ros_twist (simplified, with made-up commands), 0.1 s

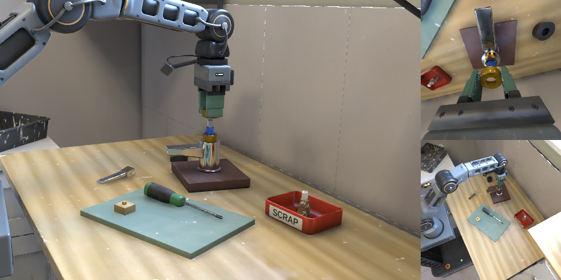R 627 91 1016, 0 0 -100, 7 100 0, 38. Camera 154 -977 1244, 39 89 -25, 92 -40 2

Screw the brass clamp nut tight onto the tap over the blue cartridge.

twist: {linear: {x: 0.000, y: 0.001, z: -0.026}, angular: {x: 0.00, y: 0.00, z: 0.00}}
gripper: {position: 0.031}
